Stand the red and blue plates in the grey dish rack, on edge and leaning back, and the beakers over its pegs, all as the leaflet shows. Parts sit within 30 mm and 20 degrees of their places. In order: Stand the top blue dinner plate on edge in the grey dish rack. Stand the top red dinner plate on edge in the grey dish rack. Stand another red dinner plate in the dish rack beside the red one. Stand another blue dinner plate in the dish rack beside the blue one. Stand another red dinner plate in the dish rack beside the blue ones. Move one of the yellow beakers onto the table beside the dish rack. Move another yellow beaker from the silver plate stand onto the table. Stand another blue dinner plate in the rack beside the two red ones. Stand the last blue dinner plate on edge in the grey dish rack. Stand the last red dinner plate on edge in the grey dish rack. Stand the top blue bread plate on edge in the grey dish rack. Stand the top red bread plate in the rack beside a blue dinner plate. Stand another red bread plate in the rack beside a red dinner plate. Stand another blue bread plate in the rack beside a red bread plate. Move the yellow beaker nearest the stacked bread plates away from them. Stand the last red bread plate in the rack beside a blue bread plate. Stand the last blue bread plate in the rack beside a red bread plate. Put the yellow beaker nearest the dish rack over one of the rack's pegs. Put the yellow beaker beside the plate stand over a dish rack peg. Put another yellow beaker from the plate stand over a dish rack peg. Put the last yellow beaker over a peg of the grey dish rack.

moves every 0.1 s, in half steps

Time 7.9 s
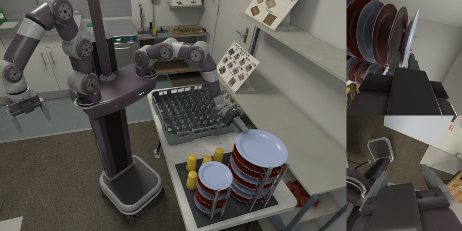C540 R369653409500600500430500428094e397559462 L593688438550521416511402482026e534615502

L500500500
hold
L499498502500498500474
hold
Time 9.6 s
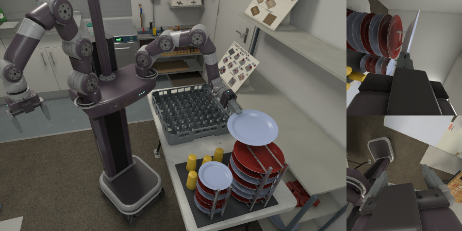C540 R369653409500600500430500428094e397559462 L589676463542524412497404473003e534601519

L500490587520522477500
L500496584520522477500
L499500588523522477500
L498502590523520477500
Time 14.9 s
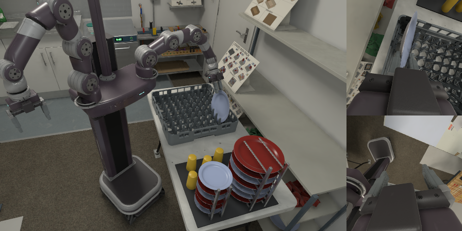C540 R369653410500600500430500428094e397559461 L587719570528581448410505458023e532619576

L488466518
L488452518
L488448514
L493452507
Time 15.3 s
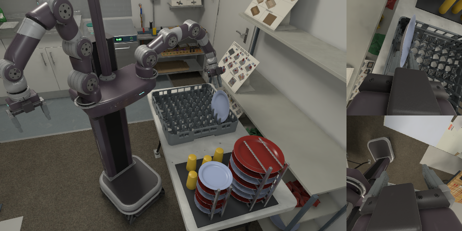C540 R369653410500600500430500428094e397559461 L585709574529581449410505457023e529613577

L497458501
L498474499
hold
hold
hold
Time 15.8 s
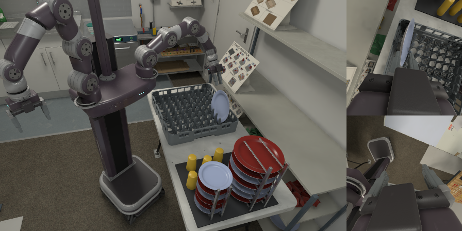C540 R369652410500600500430500428094e397559461 L585705574528581448410505457023e528609577

hold
R498502499 L499496497
R498510499e500510500 Le500500500
R498520499e500520500 Le497502498
R498526499e502530501 L498498499e493508496
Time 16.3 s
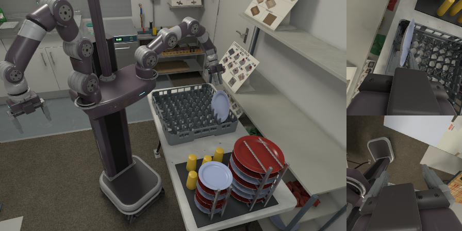C540 R369655410500600500430500428094e397561461 L585705574529581449410505457023e528609577

R497532498e500534500 L498496499e492510494
R498536496e500536500 Le490512493
R499536497e500536500 Le492512494
R498528499e502530501 L498498499e493512496
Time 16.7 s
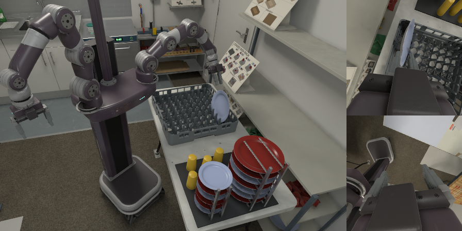C540 R369662410500600500430500428094e397568461 L585705574529581449410505457023e526611576

R498522499e500522500 L498500499e495510497
R498512499e500514500
hold
hold
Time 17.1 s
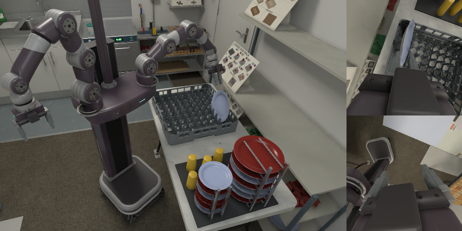C540 R369665410500600500430500428094e397572462 L585705574528581448410505457023e525613575

hold
hold
L507492471492494504500
L519486443484488509500
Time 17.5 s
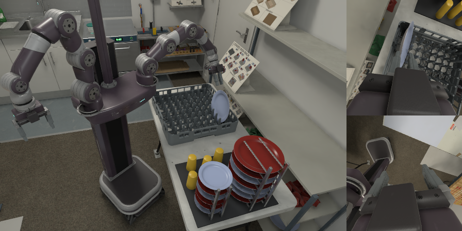C540 R369665410500600500430500428094e397572462 L586704572528580447410503456023e525613574

L526484417478484514500
L530482405475482517503
L526482400473482518500
L524484398472482520504
